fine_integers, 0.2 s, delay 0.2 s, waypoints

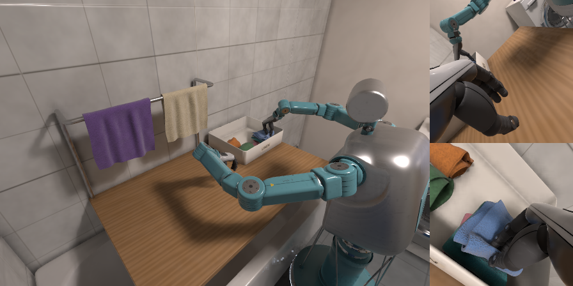R 661 -166 84, -14 0 -99, 99 -1 -14, 6, tips 10 30 126, 22 50 126, 4 53 127. L 545 315 103, -2 -23 -97, 6 97 -23, 36, tips 15 -21 124, 21 -72 125, 4 -72 125. Base. Camera -23 921 762, 64 -57 -51, -67 -74 -1
66127,-16619,8437,-21601,-21362,1510,598,1048,3033,12576,2206,5004,12558,411,5259,12658,54504,31495,10275,-937,-31093,3581,3629,1506,-2100,12428,2113,-7224,12528,395,-7234,12531,0,0,0

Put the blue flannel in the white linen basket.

65951,-16636,8447,-21495,-21263,1758,3713,1487,1738,12471,2106,7454,12699,384,7172,12564,54497,31437,10311,-833,-31104,3463,3682,1518,-2069,12376,2114,-7216,12529,399,-7240,12462,-6,61,2
